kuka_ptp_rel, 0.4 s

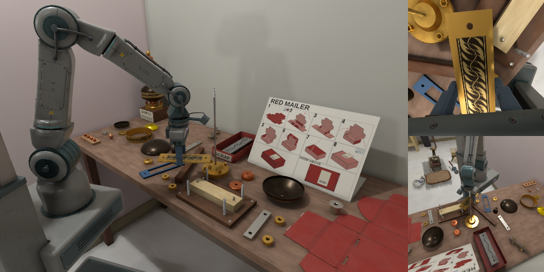R joints 69 10 12 122 -2 49 21, 266 -325 107, -1 1 -100, -97 -23 0, 55. Torso joints 375. Base. Camera -451 -653 528, 87 29 -40, 31 -95 -3

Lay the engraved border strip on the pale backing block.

PTP_REL {A1 6.22, A2 7.06, A3 -3.61, A4 -9.96, A5 0.18, A6 2.71, A7 11.75}
GRIP(45.2)
